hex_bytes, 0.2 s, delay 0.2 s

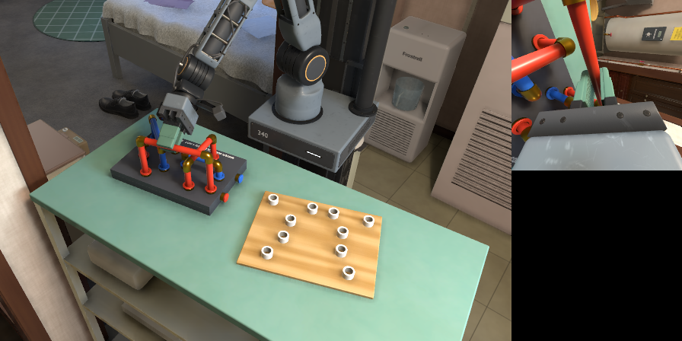R -183 621 789, -28 50 -82, -16 -86 -48, 14. Base. Camera 1623, 2 66 75, 100 -3 0

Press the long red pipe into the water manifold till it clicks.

800800800800800800B0F800800800
